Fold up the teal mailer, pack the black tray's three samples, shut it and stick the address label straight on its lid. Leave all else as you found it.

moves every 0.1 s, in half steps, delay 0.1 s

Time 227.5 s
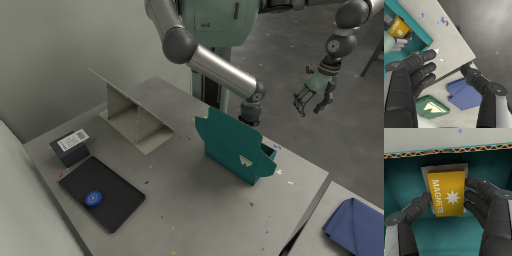C545 R549685401499600500573501432056t500463645i523536646m500536646r477536647e489571409 L604632404492599492600508505040t500530645i523472646m500472646r477472646e662546458

Rt500490500i500509500m500509500r500509500
hold
hold
hold
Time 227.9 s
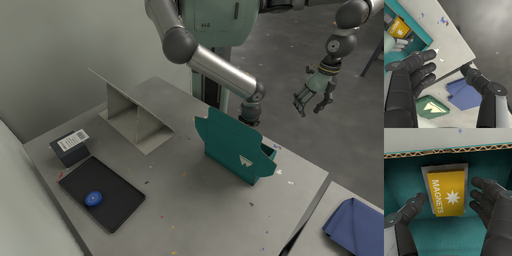C545 R549685401499600500573501432076t500452645i523546646m500546647r477546647e489571409 L604632404492599492600508505040t500530645i523472646m500472646r477472646e662546458

Rr500501500
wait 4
R496482504
R494446506
R492418506
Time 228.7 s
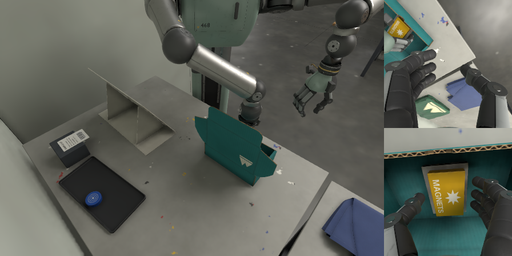C545 R549684401499600500573501432078t500451645i523547646m500547647r477547647e488570409 L604632404492599492600508505040t500530645i523472646m500472646r477472646e662546458

R492410508500500498500e476442493 Le498498498
R485414513e476440497
R477414523
R464420532
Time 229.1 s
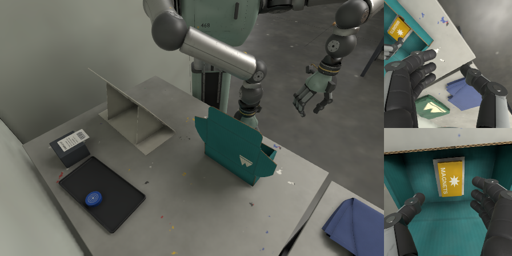C545 R547665403500600500573500432079t500451645i523547646m500547647r477547647e482558407 L604631404492599492600508505040t500530645i523472646m500472646r477472646e662546458

R450428543
R441434551
R439436555
R439438555e441454509
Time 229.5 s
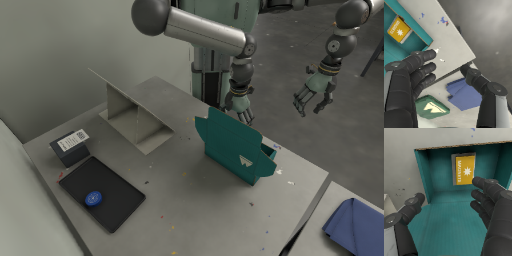C545 R537649411501600500574499432079t500451645i523547646m500547647r477547647e469547407 L604632404492599492600508505040t500530645i523472646m500472646r477472646e662546458

R437438555e447430519
R433440548e443430525
R426442538502502500500e426448528
R417450515e410466531
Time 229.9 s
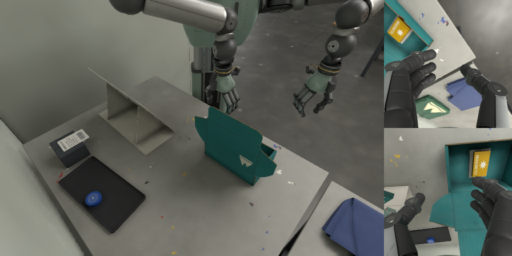C545 R523636422500600499574499432079t500451645i523547646m500547647r477547647e457534411 L604632404492599492600508505040t500530645i523472646m500472646r477472646e662546458

R411464487e404478535
R410474465e406492537
R411482449e412496539
R415490443e430486542
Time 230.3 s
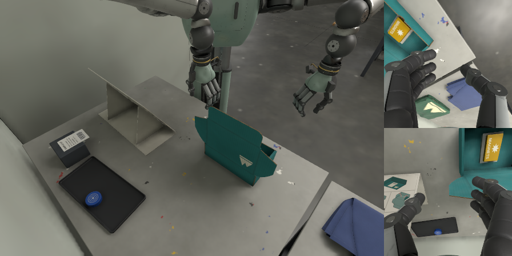C545 R504627420501600500573499432079t500451645i523547646m500547647r477547647e435529419 L604631404492599492600508505040t500530645i523472646m500472646r477472646e662546458

R417494439e440486541
R421498436e450500531
R426502432500500502500
R426506428
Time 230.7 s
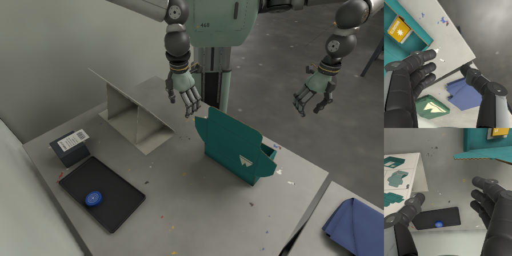C545 R487626407501600500573499432079t500451645i523547646m500547647r477547647e421527427 L604631404492599492600508505040t500530645i523472646m500472646r477472646e662546458

R426508430
R426510430
R426512434e490512503
R425518438500498502500
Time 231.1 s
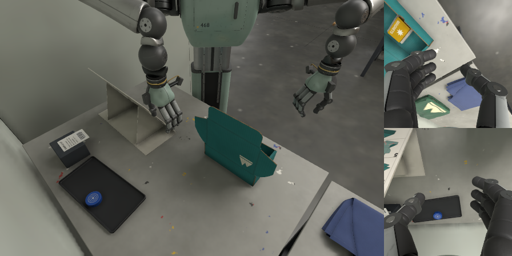C545 R471628390501600501573500432079t500451645i523547646m500547647r477547647e414531430 L604632404492599492600508505040t500530645i523472646m500472646r477472646e662546458

R423524442
R423534448498498500500
R422542454498496500500
R420546460
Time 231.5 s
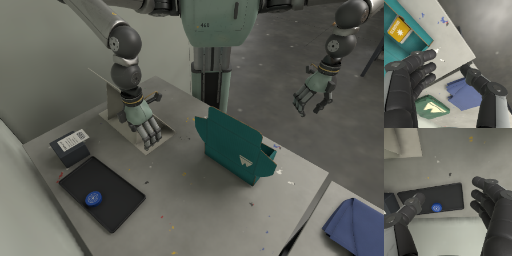C545 R455634376501600501574500433079t500451645i523547646m500547647r477547647e412535431 L604632404492599492600508505040t500530645i523472646m500472646r477472646e662546458

R420550464498498502500e492542492
R424552466498496500500e493552490
R424552466500496500500e499548488
R422550466500496500500e507542484
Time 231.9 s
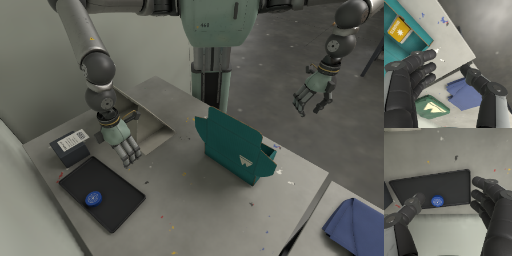C545 R437645367501600501576500435079t500451645i523547646m500547647r477547647e410544429 L604631404492599492600508505040t500530645i523472646m500472646r477472646e662546458

R424550466498496502500e509550482
R424550466498496502500e515552479
R422552466498496500500e523560475
R424550466498496500500
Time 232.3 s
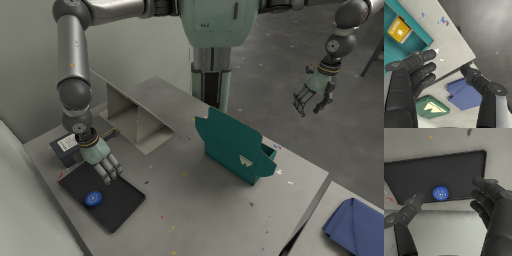C545 R420657358500600501578500437079t500451645i523547646m500547647r477547647e411554426 L604631404492599492600508505040t500530645i523472646m500472646r477472646e662546458

R426550468
R438540471498498502500
R467520484
hold
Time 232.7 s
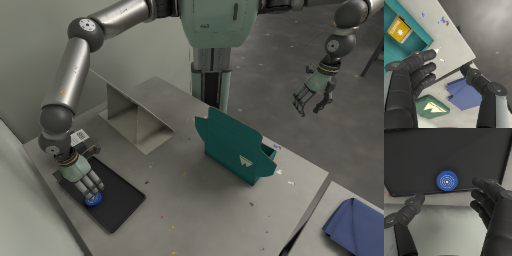C545 R404668351501600501579500439079t500451645i523547646m500547647r477547647e420567419 L603631404492599492600508505040t500530645i523472646m500472646r477472646e662547458

hold
hold
hold
hold
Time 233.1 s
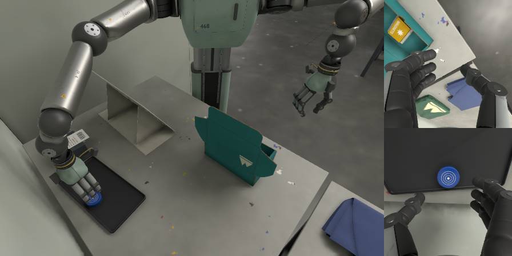C545 R403668350500600500579500439079t500451645i523547646m500547647r477547647e421568419 L604631404492599492600508505040t500530645i523472646m500472646r477472646e662547458

R502500502
R504500504
hold
hold
